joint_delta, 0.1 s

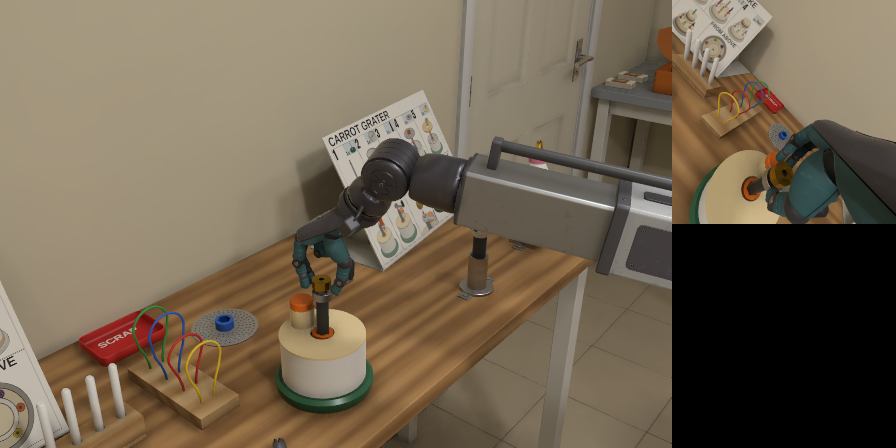R joints -18 97 161 -8 -61 13, 762 223 1069, -1 -1 -100, 99 11 -1, 34, tips 15 23 122, 24 72 123, 6 71 123, -8 30 72, -18 31 65. Torso joints 691. Base. Camera 131 945 1635, 57 -69 -44, -77 -63 -2

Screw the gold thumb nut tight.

R551499514735480108499t500500500i500499501m500500500r499501503l501500502 B500500500
